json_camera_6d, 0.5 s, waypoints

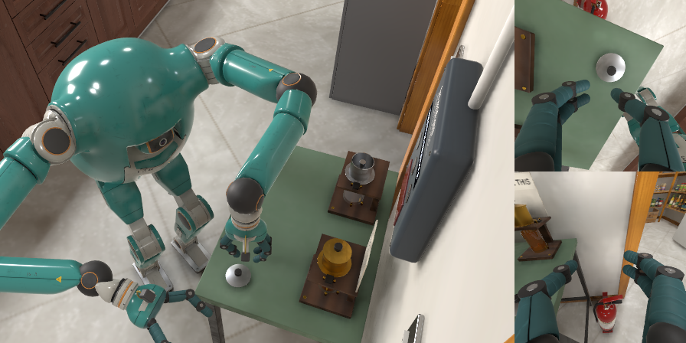R -123 323 990, 89 45 0, -37 73 -57, 66, tips 0 -42 146, 12 41 146, -12 41 147. L -24 191 1137, 0 61 79, -100 -4 3, 30, tips 0 24 145, 12 -23 146, -12 -22 147. Base. Camera 1098, 0 -62 -78
{"right": {"position": [-0.123, 0.323, 0.990], "rotation": [0.257, -0.508, -0.822, -0.370, 0.734, -0.569], "gripper": 0.066, "thumb": [0.000, -0.042, 0.146], "index": [0.012, 0.041, 0.146], "middle": [-0.012, 0.041, 0.147]}, "left": {"position": [-0.024, 0.191, 1.137], "rotation": [-0.053, 0.789, -0.612, -0.999, -0.042, 0.032], "gripper": 0.030, "thumb": [0.000, 0.024, 0.145], "index": [0.012, -0.023, 0.146], "middle": [-0.012, -0.022, 0.147]}, "base": [0.000, 0.000, 0.000]}

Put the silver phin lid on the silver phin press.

{"right": {"position": [-0.123, 0.323, 0.990], "rotation": [0.257, -0.508, -0.822, -0.370, 0.735, -0.569], "gripper": 0.067, "thumb": [0.000, -0.042, 0.146], "index": [0.012, 0.041, 0.147], "middle": [-0.012, 0.041, 0.147]}, "left": {"position": [-0.047, 0.213, 1.137], "rotation": [-0.053, 0.786, -0.616, -0.999, -0.043, 0.031], "gripper": 0.030, "thumb": [0.000, 0.024, 0.145], "index": [0.012, -0.022, 0.146], "middle": [-0.012, -0.022, 0.146]}, "base": [0.000, 0.000, 0.000]}
